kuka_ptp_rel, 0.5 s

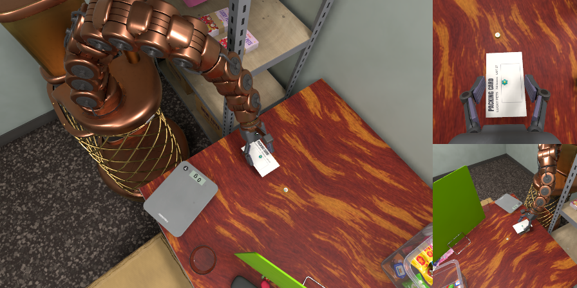R joints -57 13 12 26 -94 13 -62, 550 364 58, 61 -1 -79, -1 -100 0, 76. Torso joints 499. Camera 724 61 914, -32 21 -92, 55 83 0

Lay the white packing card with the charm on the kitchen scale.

PTP_REL {A1 6.68, A2 -3.10, A3 0.35, A4 3.06, A5 -2.70, A6 1.54, A7 5.49}
GRIP(74.9)
SET_torso({t1 1.2})
